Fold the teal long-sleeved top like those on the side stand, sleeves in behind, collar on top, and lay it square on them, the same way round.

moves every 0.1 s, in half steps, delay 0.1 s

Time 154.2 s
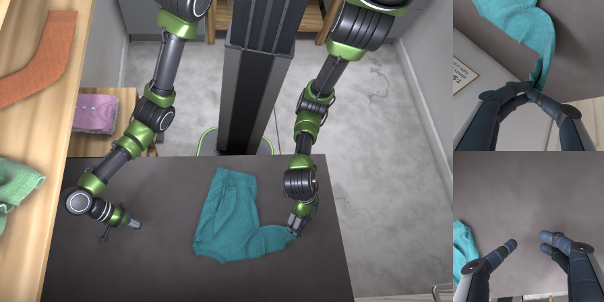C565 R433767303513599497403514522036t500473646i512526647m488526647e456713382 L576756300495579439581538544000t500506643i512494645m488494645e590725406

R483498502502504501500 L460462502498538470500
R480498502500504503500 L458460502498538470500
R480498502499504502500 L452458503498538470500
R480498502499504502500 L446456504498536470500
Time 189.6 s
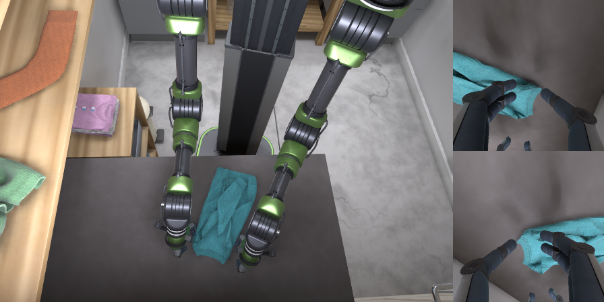C565 R483776293518598501531493595038t500472646i512527647m488527647e480722396 L530775283484598508486506401038t500528646i512473647m488473647e577720375

hold
hold
R504506501 L500504500503500500500
R506514499503498500500 L498512499
R511526499 L495522496504500498500
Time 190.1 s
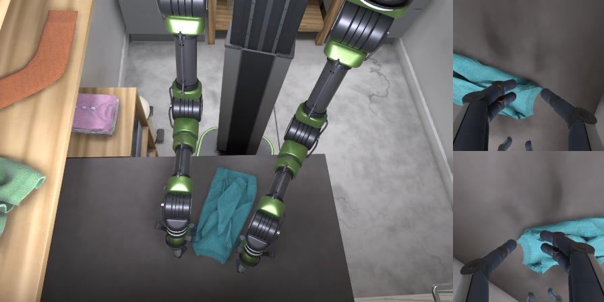C565 R484776293518598501530493595038t500472646i512527647m488527647e480722396 L529776283484598509485506401038t500528646i512473647m488473647e577720375

R512532497504498498500 L494530495504500498500
R515538497 L488536496503500500500
R518540496 L484540498
R518540496m500499500 L480540500
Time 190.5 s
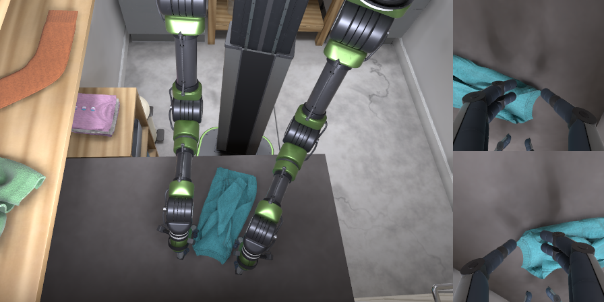C565 R486781292519598504529491595038t500472646i512527647m488527647e481721394 L528781282485598511485509402038t500528646i512473647m488473647e575719373

R518538496 L478540503
R515534497 L476538504
R517532498 L476536504
R514530498 L479532504
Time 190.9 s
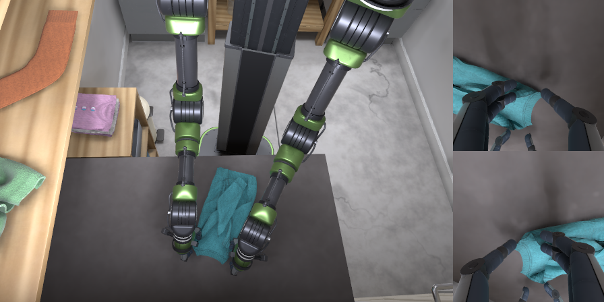C565 R488787291519598504529491595038t500472646i512527647m488526647e481721393 L525787282485598511485509402038t500528646i512473647m488473647e574718371

R514528498 L481528505
R510524500 L486522504
R507518501 L489516504
R504510501 L495510503
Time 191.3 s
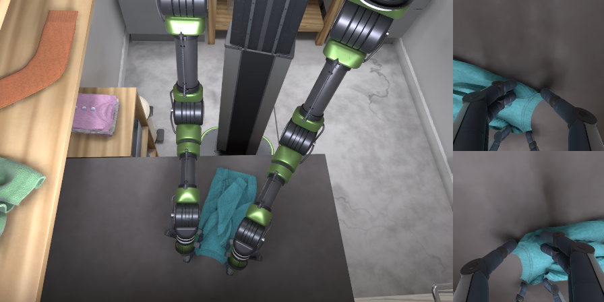C565 R490792291519598504529491595037t500472646i512527647m488526647e482720391 L522792283485598511485509402038t500528646i512473647m488473647e572717369

R503508502
L500504503
Ri500499500
hold
hold
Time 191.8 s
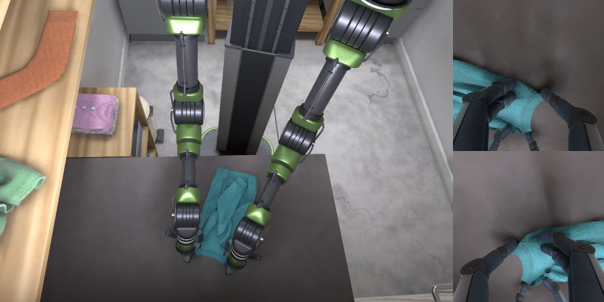C565 R490792291518598503529492595037t500473645i512527647m488526647e482720391 L521792283485598510485508401038t500528645i512473647m488473647e571717369

R503506502503500500500m500499500 Lt500499500i500501500m500501500
Rt500500501i500498500 Lt500498500i500502500
Rt500502501i500496500m500497500 Lt500497500i500504499m500503499
Rt500503499i500497499m500496499 Lt500497499m500504499
Rt500507498i500493498m500493498 L500504503t500493498i500506498m500506498
Rt500511497i500491498m500491498 Lt500489497i500508498m500508498
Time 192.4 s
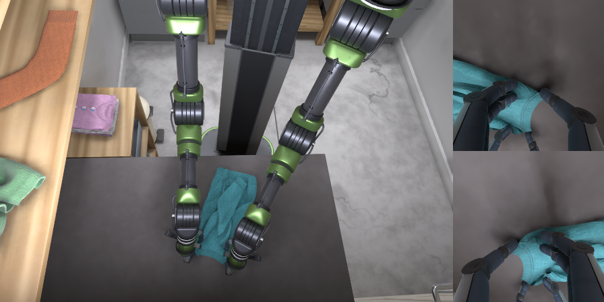C565 R490792290518598503530492595033t500474645i512525646m488524647e482720391 L521792282485598510485508401034t500527645i512476646m488476646e571717369

Rm500492498 Lt500490497m500508498
Lt500492498i500506499
Rt500502500m500497500 Lt500498500i500503500m500503500
Rt500499501i500497500m500500501 Lt500503502i500499501m500498501
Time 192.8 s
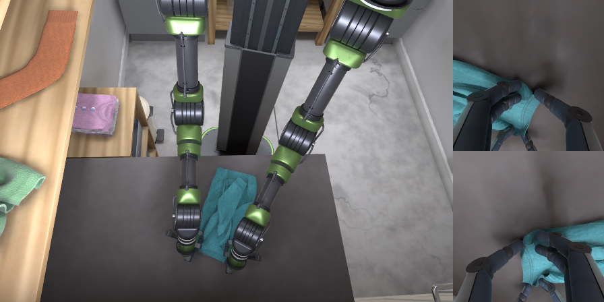C565 R491793291518598504529491595017t500484643i512520645m488516645e482720391 L521793283485598511485508402017t500517642i512482645m488483645e571717369

Lm500498501
Rt500497502i500499501m500502501 Lt500504502m500498501
Rt500496502i500502501m500502501 Lt500504502i500498501m500497501
Rt500495502i500499501m500504501 Lt500500501i500501500m500500501
Rt500494502i500499501 Lt500496499i500504499m500504499
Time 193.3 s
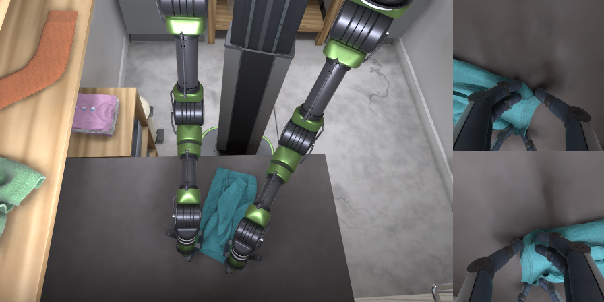C565 R491793291519598504529490595019t500483644i512521646m488518646e482720390 L521793283485598511485508402021t500519644i512481646m488481646e571717369

Rt500494502 Lt500493497i500507498m500507498
Rt500497502i500498501m500500501 Lt500492497
Rt500500501i500499500m500498500 Lt500494498i500505499m500505499
Rt500505499i500495499m500494499 Lt500499500i500502500m500501500
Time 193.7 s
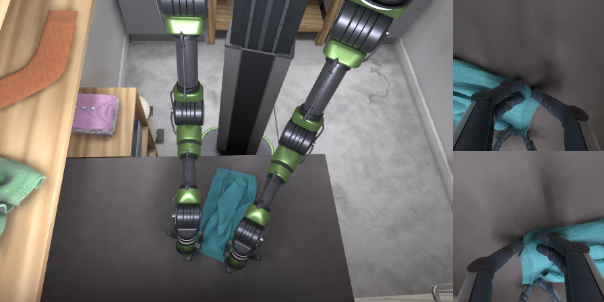C565 R491792291519598504529490595021t500482645i512520647m488519647e482720390 L521793283485598511485509402009t500513642i512486644m488487644e571717369

Rt500509497i500492498m500491497 Lt500503502i500499501m500498501
Rt500509497i500491498 Lm500498501
Ri500491498m500494498 Li500500501m500499501
Rt500504499i500492498m500496499 Lt500500501
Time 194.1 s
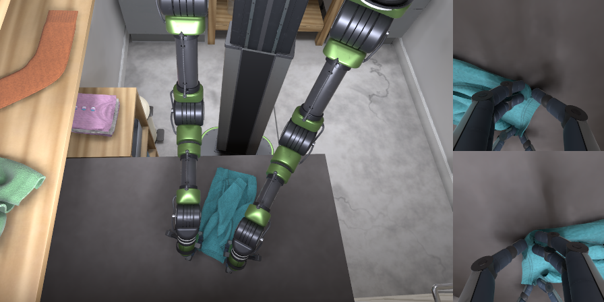C565 R491793291519598504529490595008t500490642i512517646m488511644e482720390 L521793283485598511485509402011t500514644i512486645m488486645e571717369

Rt500503499i500493498
Rt500503499i500494499m500497500 Lt500499500i500501500m500501500
R499500502i500494499 L502498501t500498500i500502500m500502500
Rt500503499
Ri500495499
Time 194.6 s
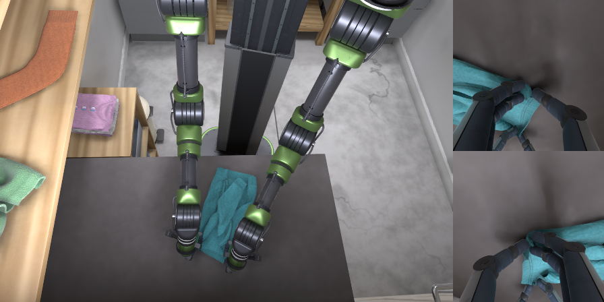C565 R491793291519598504529490595001t500492642i512512645m488508644e482720390 L521793283485598511485509402009t500513644i512487646m488487645e571717369

R499498502m500498499 Lt500499500i500502500m500502500
Ri500496499 L500498503t500498500
L500496503
R502498501t500500501i500500501m500500501 Li500503499m500502500
Rt500497502i500502501m500502501 Lt500498499
Lm500502500
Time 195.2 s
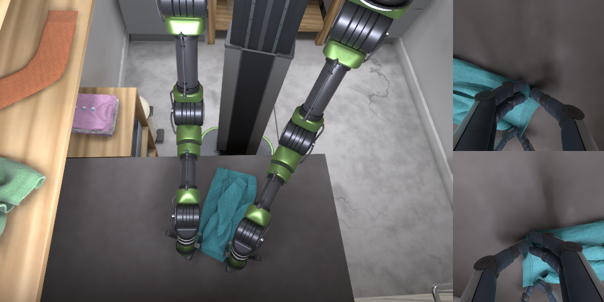C565 R490793291519598504529490595000t500493642i512510645m488508644e482720391 L521792283485598511485509402005t500511644i512489646m488489646e572717369

Rt500499501i500500501m500501501 Li500502500
Lt500499500
hold
Rt500501500m500499500
Ri500499500 Lt500499500m500502500
Li500502500
R500496503t500501500m500499500 L502496501
R502490504t500502500 L500490503t500498499m500502499
R502484507 L502484507i500502499m500502499
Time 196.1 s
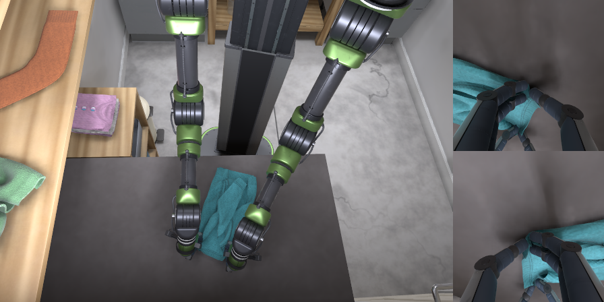C565 R491792291519598504529490595001t500491644i512510646m488508645e482720391 L521792283485598511485509402002t500510644i512491646m488491646e572717369

R503478510i500499500m500499500 L503476510
R503472512i500498500 L503472512
R504466514 L504468514t500499500
R506464515497500500500t500501500m500499500 L506464518
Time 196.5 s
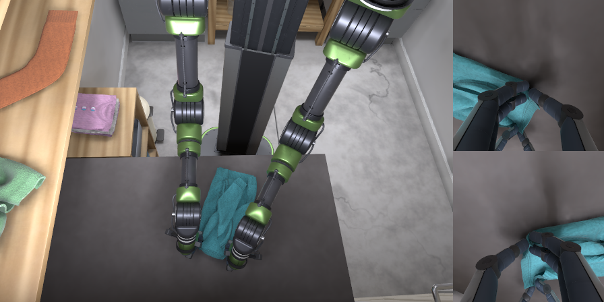C565 R491789292519598504529491595000t500493644i512510646m488508645e482721393 L522789284485598511485509402000t500509643i512493645m488491646e573718371

R506460518m500498500 L505460519
R507458521t500502500 L507458523
R507456526t500502499i500498499 L509456527497500500500
R509454530497500500500 L511454531
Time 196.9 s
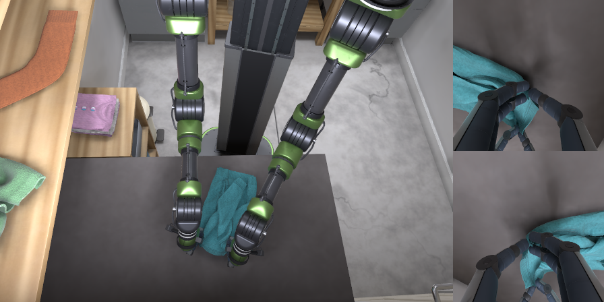C565 R492784294518598503530492595000t500493644i512509646m488507646e482722396 L522784286485598511485508401000t500509644i512493645m488491646e574719374

R512450537496498502500t500502499m500498499 L512452537494502501500
R512450543495498503500 L512450543494502501500
R514448544493498505500 L514450547493504499500
R516452548492498504500 L514452550492504501500
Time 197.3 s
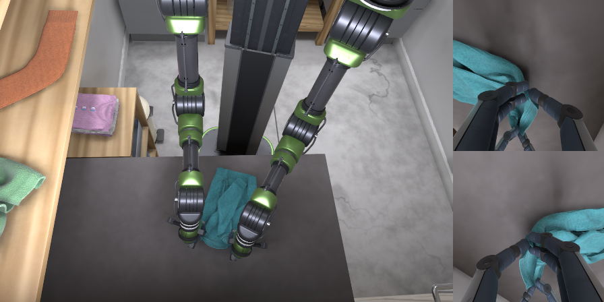C565 R493776300517598501529494596000t500493644i512509645m488507646e482724404 L524776292484598508484505401000t500509644i512493645m488491646e578722382

R516456551492498504500 L516456551490504500500
R518460552492496504500 L518458552490502500500
R516460554492496504500 L518460555490502500500
R518462555492496504500 L517462556492504501500
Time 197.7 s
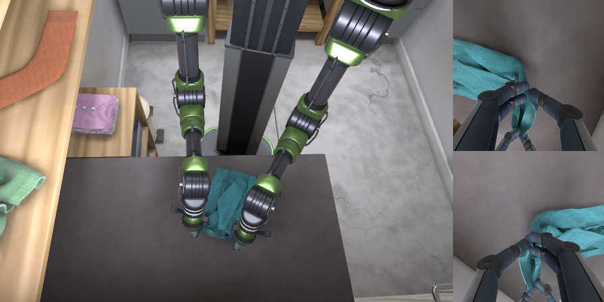C565 R495770306515599497528499596000t500493644i512509645m488507646e482725411 L526770299484599503483501402000t500509644i512493645m488491646e581724388

R518464558492496504500 L518464558492504501500
R520466559490494503500 L521466560490506500500
R521470560489494504500 L522470563490506500500
R522474563489494504500 L522476563490506500500
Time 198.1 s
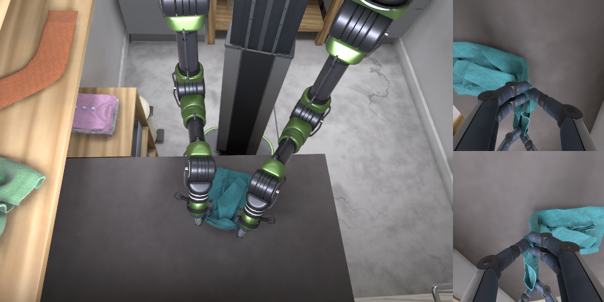C565 R498764316513599492525505597000t500493644i512509645m488507646e481725423 L529763308484599498480495402000t500509644i512493645m488491646e587725400

R522480563491494505500 L520482562489506501500
R520488562491494505500 L520490562489506501500
R520498562491494505500 L522498563487506500500
R522506563489494507500 L520506565488506499500
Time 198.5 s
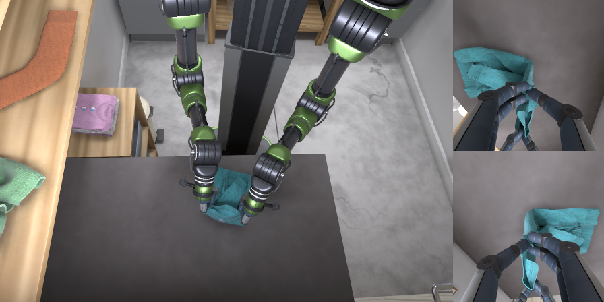C565 R501761325511599487522511597000t500493644i512509645m488507646e478725433 L532761318484598492477489403000t500509644i512493645m488491646e594725410

R522514563489494507500 L522512566487504497500
R522518563489494507500 L522518563487506497500
R522522563489494507500 L522524563487506497500
R521526560489494507500 L520526562488506499500
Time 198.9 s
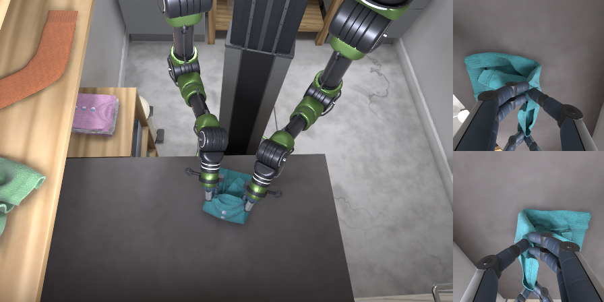C565 R505763334508598481518517597000t500493644i512508645m488507646e472723443 L535763327485598486474483405000t500509644i512493645m488491646e603723420

R520528559492494507500 L519528560490506500500
R519530556493494505500 L518530558491506498500
R518534555493494505500 L518534555491506498500
R516538551496494505500 L518536552492506497500
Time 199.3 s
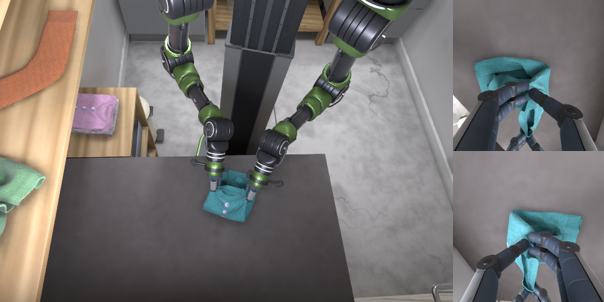C565 R507767342505597477515522596000t500493644i512508645m488507646e467721448 L538767335485597482472478407000t500509644i512493645m488491646e609721425

R514538550496494505500 L517538549494506498500
R514538544498494503500 L514538544497506498500
R512536540498494503500 L512538540
R510534536 L512536537498504499500
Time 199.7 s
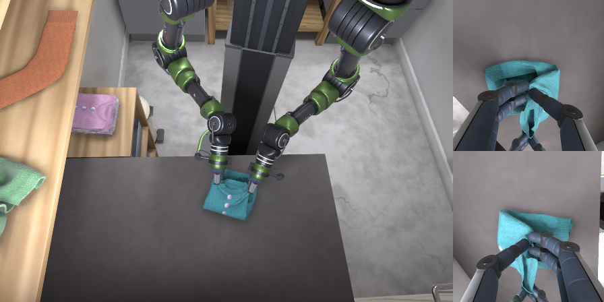C565 R510772350503597475512524596000t500493644i512508645m488507646e460718451 L541772343486597479468475408000t500509644i512493645m488491646e617718429

R508532532 L510532533
R508530529500498500500 L509528527498504499500
R507526523500498500500 L507526523
R507524521 L507524521
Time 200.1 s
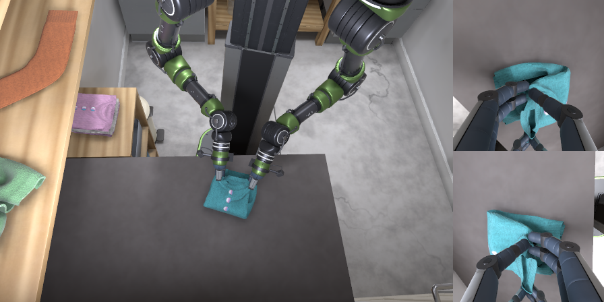C565 R511778355503597475510525596000t500493644i512508645m488507646e455717451 L542778348486597478467475409000t500509644i512493645m488491646e622716430

R505520517500498500500 L505522519
R504516514 L503516515
R503510510 L503510510
hold
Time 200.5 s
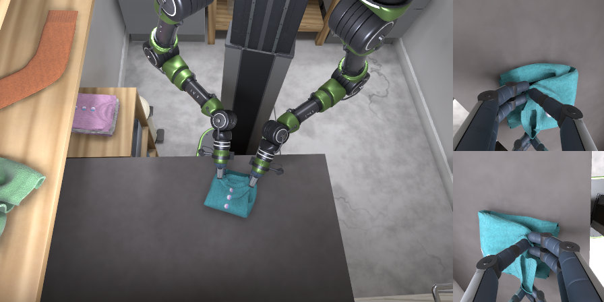C565 R512781358503597475509525596000t500493644i512508645m488507646e453717451 L543781351486597478466475410000t500509644i512493645m488491646e624715430

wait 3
L500500500
hold
L498500499
L498500499
hold
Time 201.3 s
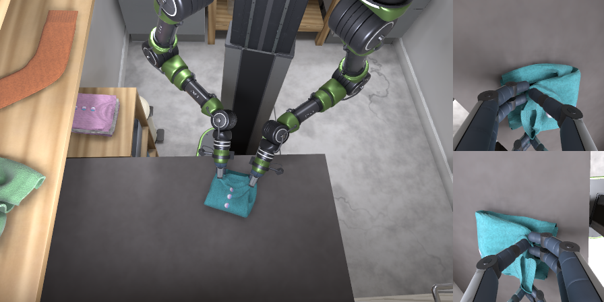C565 R512782358503597475509525596000t500493644i512508645m488507646e453716450 L543782351486597478466475410000t500509644i512493645m488491646e625715430

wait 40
R501502506499500502500 L502502504
R501504508 L503506510
R503510515 L506510515497500500500
R504514518497500500500 L505512519
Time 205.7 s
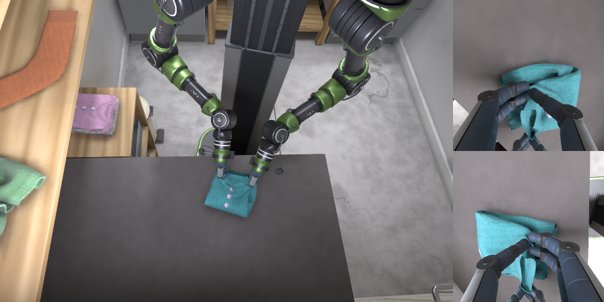C565 R512782359503597474508526596000t500493644i512508645m488507646e452716450 L543782352486597478466475410000t500509644i512493645m488491646e625715429

R504516521 L507516521
R504518521497500500500 L507518521497500500500
R504520521497500500500 L505522519497500500500
R504522518497500500500 L504522518496500502500
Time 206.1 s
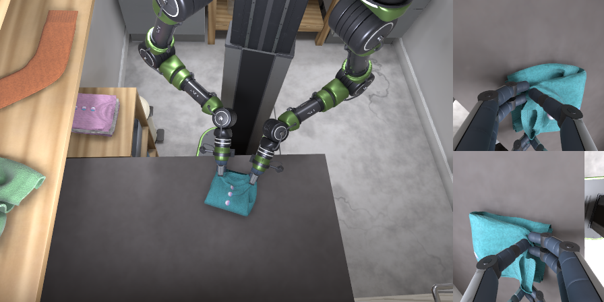C565 R513784362502596473508527596000t500493644i512508645m488507646e449716449 L544784354486596477466473410000t500509644i512493645m488491646e628714428

R503520515 L502520514
R501518511 L501516511
L502512507
hold
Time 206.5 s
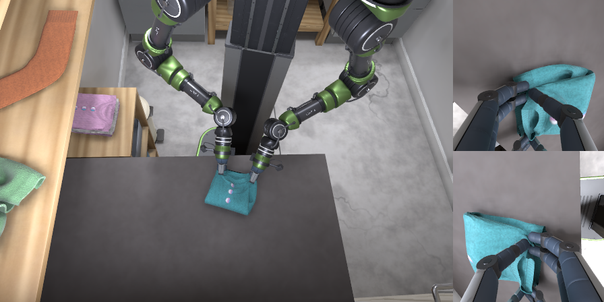C565 R513787364502596472508528596000t500493644i512508645m488507646e447716447 L544788357485596475466472410000t500509644i512493645m488491646e630713426

R500502503
hold
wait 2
R502500501 L500500503
R502500504t500499500i500500501m500501500 L501500506t500501501i500498501m500499500
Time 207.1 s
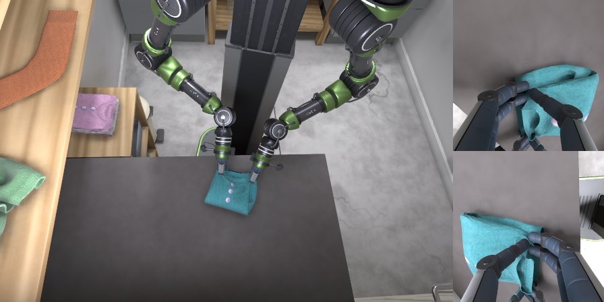C565 R513788365502596472508528596000t500493644i512508645m488507645e447715447 L545788357485596475466471410000t500509644i512493645m488491646e631713426

R504500508t500492501i500506501m500507501 L503500510t500507501i500493501m500494500
R503500512503500500500i500505501 L503498512503500500500t500507502i500492502m500494501
R503498515506502499500t500488501i500510500m500512501 L503498515507500498500t500511501i500489501m500490501
R504496518510502497500t500495501i500504501m500505501 L504496518510500497500t500505501i500495501m500495501
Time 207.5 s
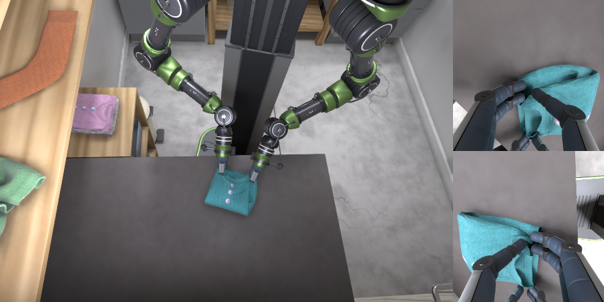C565 R514788366502596472508527596008t500487645i512513646m488512646e446715446 L545788358486596476466472410011t500514645i512487646m488487646e631713426

R505492517511502496500t500491500i500509500m500509500 L505494517512498497500t500508500i500492500m500492500
R503488512514504496500t500496500i500504500m500504500 L503488512514496498500t500504500i500496500m500496500
R501478508514504496500t500492500i500508500m500508500 L502478507514494498500t500507500i500493500m500493500
R500470503511506496500t500497500i500504500m500504500 L500470503511494499500t500503500i500496500m500496500
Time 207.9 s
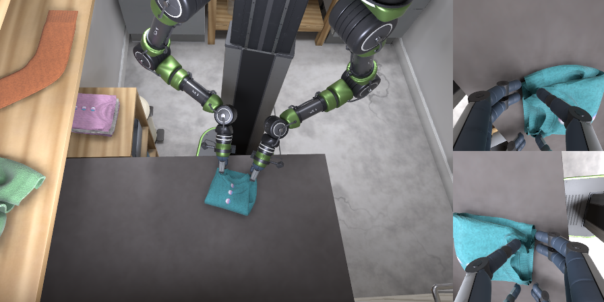C565 R514787368504598479511520597026t500478645i512521646m488521647e446715447 L545787361487598483467479408027t500523645i512479647m488479647e631713426

R500466500508506496500t500493500i500507500m500507500 L500466500510494500500t500506500i500494500m500494500
R498466496507506498500t500496500i500504500m500504500 L500466497508494499500t500503500i500496500
R497468490507506498500t500494500i500506500m500506500 L497468490t500506500i500494500m500494500
R497472485504506498500 L497470485506496499500t500503500i500496500m500497500
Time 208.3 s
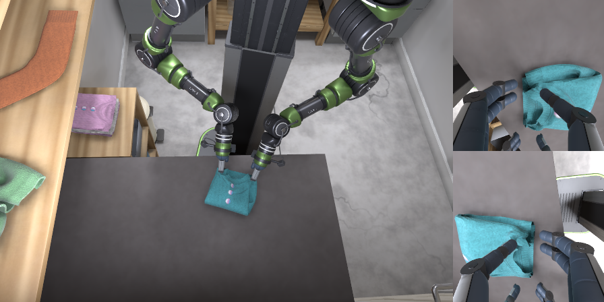C565 R514782368505598483514516598037t500472645i512526647m488526647e447715448 L545782361488598487470483406037t500527646i512474647m488474647e631713428

R496476482t500496500i500504500m500504500 L495476483503496500500t500504500i500496500m500496500
R495482483501504498500 L495482483
L497490488
L498494493500498500500
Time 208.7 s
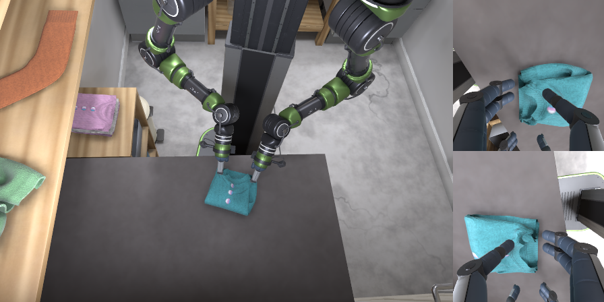C565 R513779366506599484516514598045t500468645i512530647m488530647e450716450 L545779358488599488472485405045t500532646i512469647m488469647e627714429

R500498497
hold
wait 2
R501508498502498501500 L498508499501502498500
R502516497503494502500i500501500m500501500 L497516498502506497500t500501500
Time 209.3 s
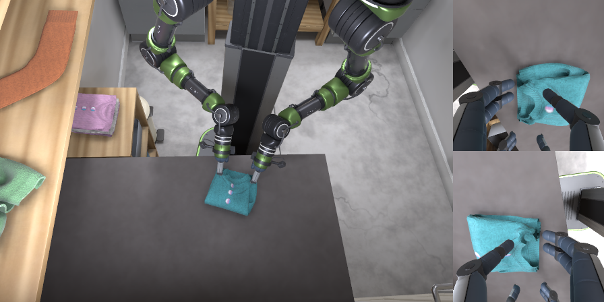C565 R513778365506599484517514598046t500468645i512531647m488531647e451716450 L545778358488599488472485405046t500532646i512469647m488469647e627714429

R502526494505490504500 L495528496504510495500
R503534492506488502500 L494536495504512495500
R502540494506490502500 L494540495504510495500
R502542497 L495542496
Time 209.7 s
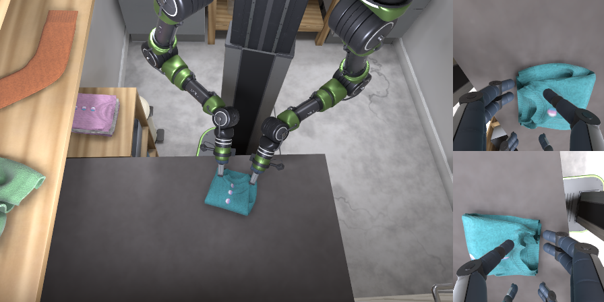C565 R514782364505599487513513598046t500468645i512531647m488531647e453717449 L544782357490599490468487406046t500532646i512469647m488469647e625715429

R501542498502496501500 L498540499501504498500
R501540498 L500540500
R500534500 L500534500
R500528500 L500528500
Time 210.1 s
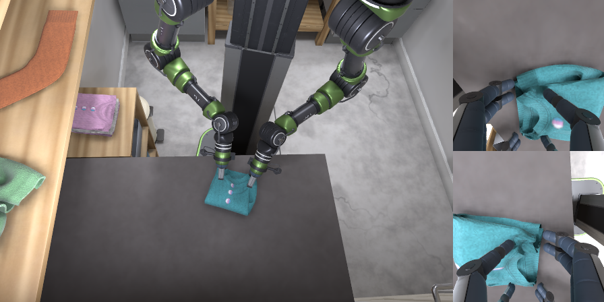C565 R514789364504599489509511599046t500468645i512531647m488531647e455718449 L544789357491599491465489407046t500533646i512469647m488469647e622716428

R500520500 L500518500
L500512500
hold
R499504502
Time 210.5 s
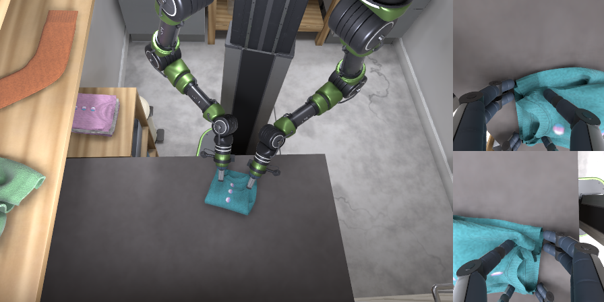C565 R514792364504599488509511599047t500468645i512531647m488531647e455718448 L544792357491599491465489407046t500533646i512469647m488469647e622717428

Li500499500
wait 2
R498504499t500502500i500498500m500498500 L498504499t500498500i500501500m500502500
R500504497t500503500 L498504496t500497499i500502500
R499504494t500506499i500495500m500495499 Lt500493499i500504500m500505499
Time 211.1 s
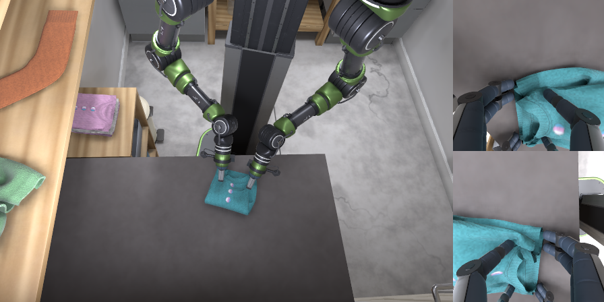C565 R514792364504599488509511599046t500468645i512531646m488531647e455718448 L544792357491599491465489407046t500532646i512469646m488470647e622717427

R499504494t500508498i500493499m500494498 L498504493t500492499i500506500m500506499
R498504493t500508498i500492499m500493499 L498504493499500502500t500492499i500508500m500506499
R499504494497500500500t500508498i500492499m500494499 L498504493496500502500t500493498i500510499m500506499
R499502494t500508499i500494499m500494499 L498504493t500493498i500510499m500506499
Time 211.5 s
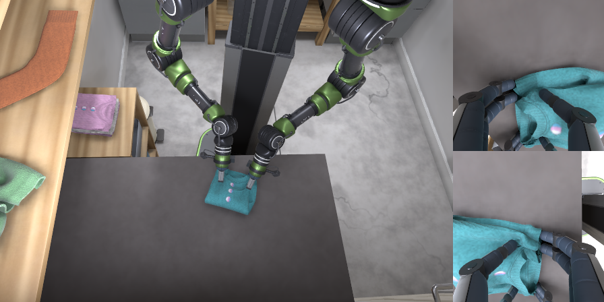C565 R514792363504599488509512599032t500475644i512524646m488524645e456718448 L543792356491599491465489407032t500524644i512472646m488476646e621717427

R500502497496500502500t500507499i500495499m500495499 L497504495494500501500t500494499i500509499m500506499
R500502497496500502500t500506499i500495499m500495499 L498502496494500501500t500495499i500507499
R500502497494500501500t500506500m500495500 L498502496493500502500t500495499i500506499m500505499
R500502497494500501500t500505499i500496500 L498500496t500497500i500504500m500503500
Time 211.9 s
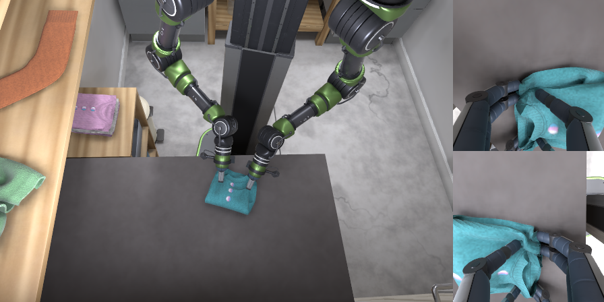C565 R514792362504599486509514599023t500480643i512520645m488520645e456718448 L543793355491599489465486407021t500519643i512480645m488481645e621717427

R500502497494500501500t500505499m500497500 L498500496495500503500t500500501i500500501m500501501
Rt500506499i500496500m500496500 L498500499496500502500t500502502
Lt500501501i500500501
Ri500497499m500496499 Lt500499500i500501500m500502500
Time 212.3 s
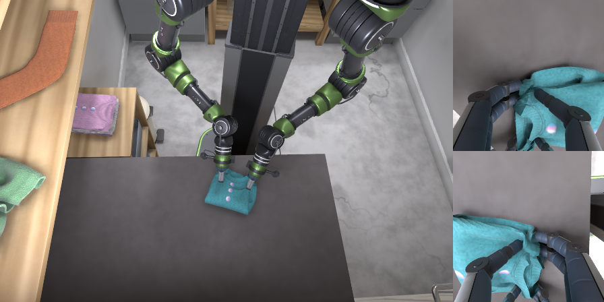C565 R514792361504599483509517598016t500483643i512517645m488516645e455718448 L543792354489598486465483408019t500518644i512482645m488482646e622717427

Rt500505499i500496499m500496499 Lt500497499i500502500m500503499
Lt500496499i500503500m500504499
Ri500497500 Lt500495499i500504499m500504499
Rt500504499i500497500m500497500 Lt500495499i500504499m500504499
Ri500498500 Lt500495499i500505499m500504499
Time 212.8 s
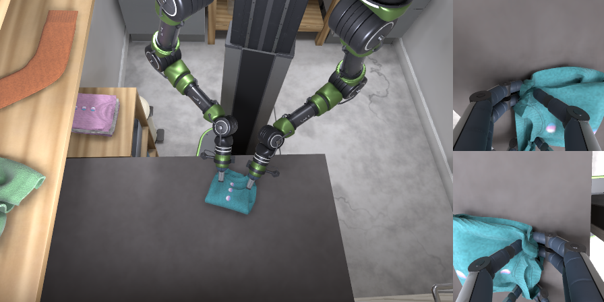C565 R514792361503598483509517598011t500485643i512514644m488514644e455718448 L542793355489598486465483408014t500515643i512484645m488485645e622717427

Rt500503500m500498500 Lt500499500i500501500m500502500
Rt500502500i500500501m500499500 Lt500503501i500499501m500499501
Rt500500501i500501501m500500501 Lt500503501m500499501
Rm500501501
R500502500t500499501 Lt500501501
Ri500501500 Lm500499500
Rt500501500 Lm500500501
Rt500504499i500498499m500497499 Lt500499500i500501500m500501500
R500502500t500505499i500496499m500496499 L501500498t500498500
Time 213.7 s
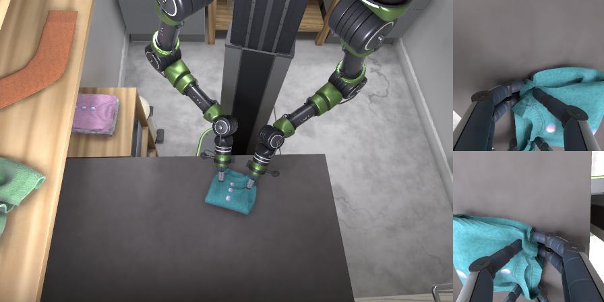C565 R514792361503598483509517598013t500485644i512515646m488514646e455718448 L542793355489598486465483408013t500515644i512486645m488485646e622717427

Rt500507498i500494499m500494498 Lm500502499
Rt500507498i500494499m500494498 L500498497t500498500i500501500
R499500502t500508497i500495498m500494498 Li500502500m500502500
Ri500495498 Lm500502500
